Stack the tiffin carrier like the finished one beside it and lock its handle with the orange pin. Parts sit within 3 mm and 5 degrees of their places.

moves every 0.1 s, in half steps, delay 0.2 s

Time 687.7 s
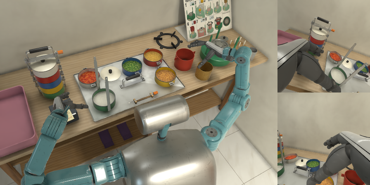C551 R578706476423564496463461584096t515488623i521606624m504606625e644754444 L440711406555553564580489440096t515512623i521394624m504394625e409742325

hold
R498512504504498498500t500506501i500494501m500494500
R495528512510496497500t500511501i500489501m500488500
R493546520516496495500t500511501i500488501m500488500
R491556525520494493500t500512500i500488500m500488500
R490562527520494493500t500512500i500489500m500488500
R490564529522492493500t500512500i500489500m500488500
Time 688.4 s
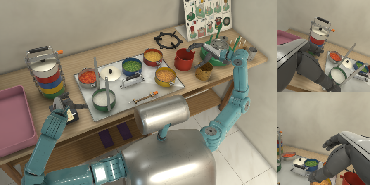C551 R577713479425566499460455580080t515499624i521594626m504595625e645758443 L440711406555553564580489440096t515512623i521394624m504394625e409742325

R490564527522492493500t500513500i500489500m500488500
R490564527522492493500t500511500i500489500m500488500
R490564527522494493500t500510500i500488500m500488500
R490564527522494493500t500509500i500494500m500495500
R490564527522492493500t500502500i500495500m500495500
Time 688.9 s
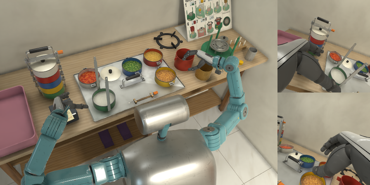C551 R575730487429570508451443566044t515517624i521576626m504576625e646771440 L440711406555553564579489440096t515512623i521394624m504394625e409742325

R490564527522492493500t500503500
R490564527521494491500t500502499i500496499
R490564527521494491500t501510498i500493498m500496499
R490564527520494493500t500502500i500499500m500499500
R490564529520492493500i500502501m500501500
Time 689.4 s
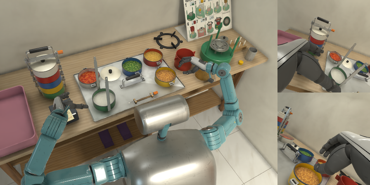C551 R572748494434573519443435551030t515524624i521568625m504569625e643783437 L440711406555553564580489440096t515512623i521394624m504394625e409742325

R490560527520492493500i500504501
R489556523520494493500m500501500
R493546518516496495500t500499500
R495532512510498495500
R496516506506498498500
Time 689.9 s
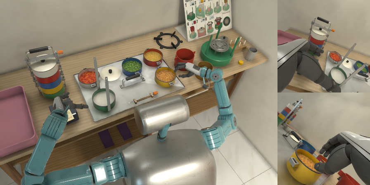C551 R570764502437573528436431535029t515525624i521569625m504569625e639794436 L440711406555553564580489440096t515512623i521394624m504394625e409742325

hold
hold
R502502500
R500514500
R498528500
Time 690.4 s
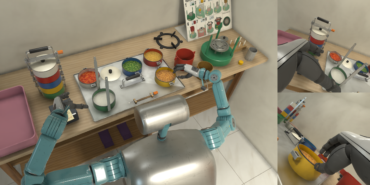C551 R569767503438572529435431531030t515525624i521569625m504569625e637796435 L440711406555553564580489440096t515512623i521394624m504394625e409742325

R498536500
R500538500
R500530500
R500520500500500498500
R500510500
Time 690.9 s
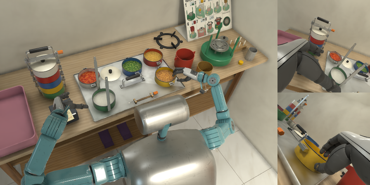C551 R569775503438572529435431531030t515525624i521569625m504569625e637800432 L440711406555553564580489440096t515512623i521394624m504394625e409742325

hold
hold
Rt501507500i500493500m500493500
Rt502517498i500486496m500492501
Rt504526493i500485496m500492501
Rt504526491i500485495m500493500
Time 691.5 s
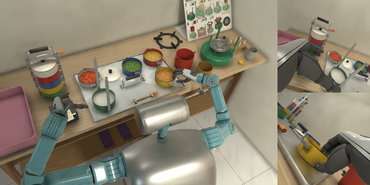C551 R569777503438573529434432531023t516528624i521566625m504566625e636801431 L440711406555553564580489440096t515512623i521394624m504394625e409742325

Rt504525487i500486493m500495499
Rt504526484i499486493m500494498
Rt504526483m500491497
Rt503523485m500488495
Rt503520487i499487494m500486494
